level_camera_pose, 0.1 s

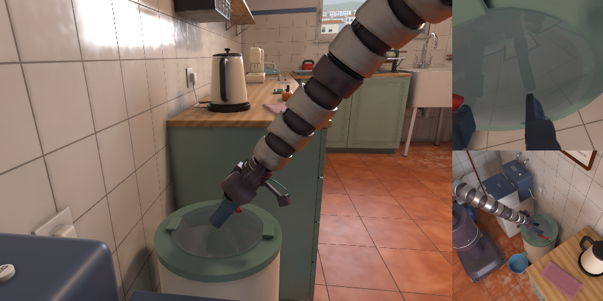R -37 406 653, -56 81 18, -34 -3 -94, 74. Camera 1048, -1 31 95, 100 3 0
R491601413444581518466497406074

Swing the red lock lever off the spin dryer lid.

R500602416445582516465495406077
